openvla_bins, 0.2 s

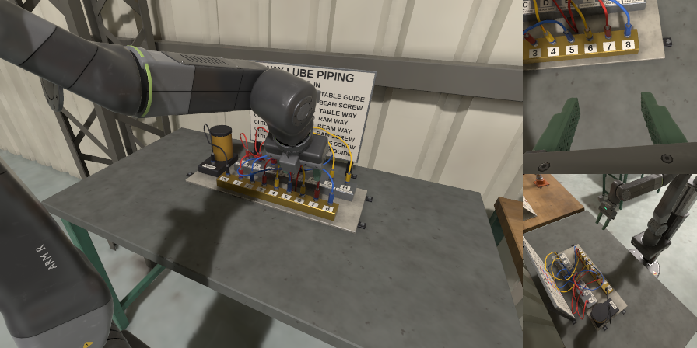R 88 -6 602, 24 45 86, 90 24 -37, 60. Base. Camera 1356, 0 -85 -53

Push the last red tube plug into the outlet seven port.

done
